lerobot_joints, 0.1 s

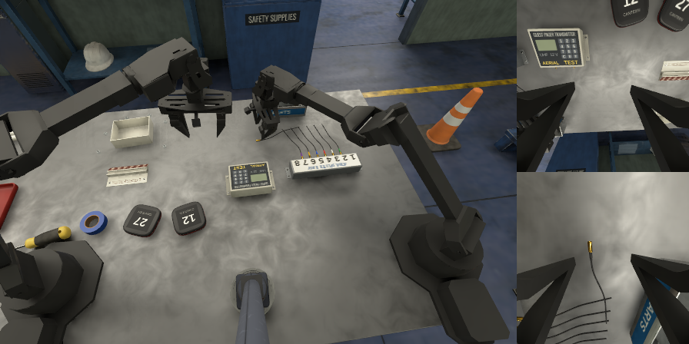R joints 42 54 39 3 83 120, 490 -62 39, 2 9 -100, 98 21 4, 66. L joints 55 23 63 -3 95 53, 340 95 200, 4 4 -100, 3 100 4, 66. Camera -90 -6 656, 55 -4 -83, -8 -100 0
{"right_j1.pos": 42.4, "right_j2.pos": 53.9, "right_j3.pos": 38.9, "right_j4.pos": 3.2, "right_j5.pos": 83.0, "right_j6.pos": 119.8, "right_grip.pos": 100, "left_j1.pos": 54.5, "left_j2.pos": 22.7, "left_j3.pos": 63.1, "left_j4.pos": -2.9, "left_j5.pos": 94.8, "left_j6.pos": 52.8, "left_grip.pos": 100}

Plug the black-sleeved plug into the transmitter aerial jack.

{"right_j1.pos": 42.4, "right_j2.pos": 53.9, "right_j3.pos": 39.8, "right_j4.pos": 3.2, "right_j5.pos": 82.1, "right_j6.pos": 120.0, "right_grip.pos": 84, "left_j1.pos": 54.5, "left_j2.pos": 22.7, "left_j3.pos": 63.1, "left_j4.pos": -2.9, "left_j5.pos": 94.8, "left_j6.pos": 52.8, "left_grip.pos": 100}
